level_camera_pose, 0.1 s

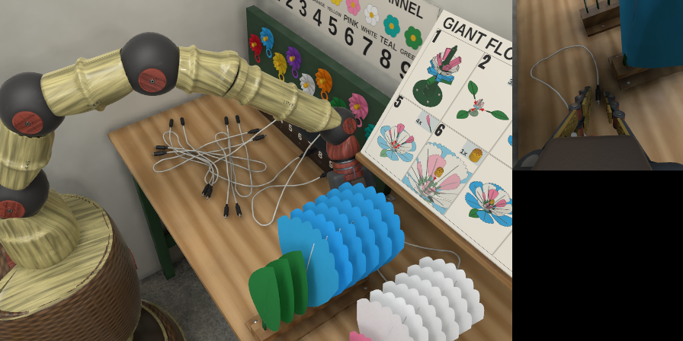R 220 888 652, 25 84 -48, -95 11 -30, 25. Camera 919, -3 71 71, 100 4 0
R555722413525584452405511470025

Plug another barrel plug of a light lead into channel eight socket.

R555724412525584452405511470025
